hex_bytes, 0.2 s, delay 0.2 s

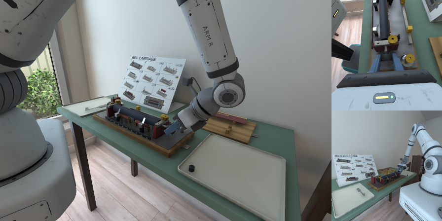R 30 245 450, -55 73 41, 60 0 80, 32. Base. Camera 307, 1 37 93, 100 -4 0

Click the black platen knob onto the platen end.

804802805800800800FFF800800800
